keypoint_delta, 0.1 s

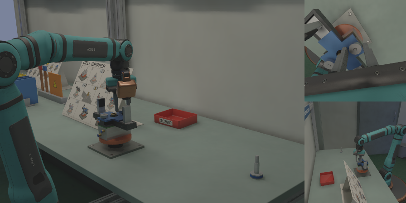R -131 429 1505, 0 100 0, 95 0 31, 36. Camera 584, -1 26 96, 100 4 0

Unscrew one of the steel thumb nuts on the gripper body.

R500506500501500501501499501
